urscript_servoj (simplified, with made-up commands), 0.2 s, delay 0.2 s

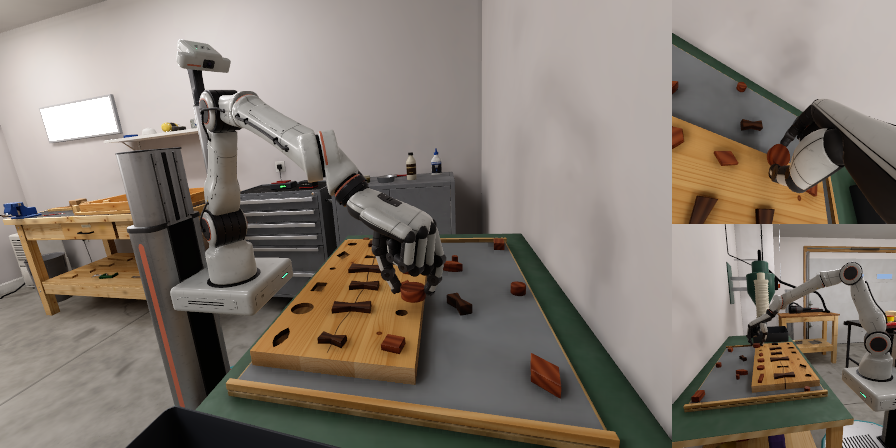R joints 32 17 97 20 36 -52, 664 -290 93, 7 -2 -100, 98 -17 7, 23, tips 22 36 176, 21 98 178, 9 64 89, -14 60 80, -31 59 72. Torso joints 394. Base. Camera 727 -876 369, -31 92 -25, 95 29 -10
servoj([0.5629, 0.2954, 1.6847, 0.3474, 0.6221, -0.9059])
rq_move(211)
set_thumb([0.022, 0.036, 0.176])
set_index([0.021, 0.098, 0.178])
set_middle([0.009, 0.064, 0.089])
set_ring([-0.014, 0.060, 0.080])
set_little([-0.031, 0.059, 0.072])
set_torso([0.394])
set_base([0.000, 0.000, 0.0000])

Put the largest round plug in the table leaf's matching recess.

servoj([0.6877, 0.1090, 1.9190, 0.4597, 0.6635, -1.1298])
rq_move(240)
set_thumb([0.022, 0.047, 0.174])
set_index([0.023, 0.087, 0.176])
set_ring([-0.014, 0.060, 0.079])
